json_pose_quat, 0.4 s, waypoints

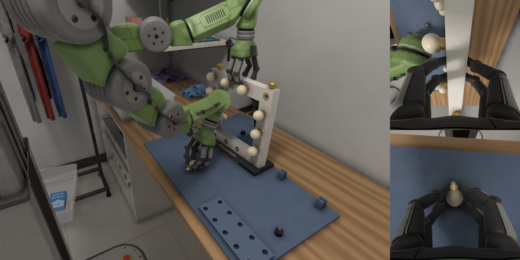R 436 -6 814, -41 -4 -91, -9 100 -1, 23, tips 18 -19 146, 18 19 147, -18 19 147, -18 -20 147. L 642 4 1105, 4 0 -100, 100 5 4, 26, tips 19 23 144, 18 -19 144, -18 -19 144, -18 23 145. Base. Camera 40 -646 1391, 46 74 -50, 86 -52 2
{"right": {"position": [0.436, -0.006, 0.814], "rotation": [0.208, 0.046, -0.977, 0.013], "gripper": 0.023, "thumb": [0.018, -0.019, 0.146], "index": [0.018, 0.019, 0.147], "middle": [-0.018, 0.019, 0.147], "ring": [-0.018, -0.020, 0.147]}, "left": {"position": [0.642, 0.004, 1.105], "rotation": [0.017, 0.688, 0.725, 0.013], "gripper": 0.026, "thumb": [0.019, 0.023, 0.144], "index": [0.018, -0.019, 0.144], "middle": [-0.018, -0.019, 0.144], "ring": [-0.018, 0.023, 0.145]}, "base": [0.000, 0.000, 0.000]}

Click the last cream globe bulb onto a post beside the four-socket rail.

{"right": {"position": [0.438, -0.006, 0.813], "rotation": [0.209, 0.046, -0.977, 0.013], "gripper": 0.000, "thumb": [0.018, 0.014, 0.129], "index": [0.018, -0.026, 0.119], "middle": [-0.018, -0.027, 0.118], "ring": [-0.018, 0.026, 0.118]}, "left": {"position": [0.642, 0.004, 1.089], "rotation": [0.009, 0.689, 0.724, 0.008], "gripper": 0.012, "thumb": [0.018, -0.016, 0.122], "index": [0.018, 0.030, 0.108], "middle": [-0.018, 0.030, 0.110], "ring": [-0.018, -0.029, 0.108]}}
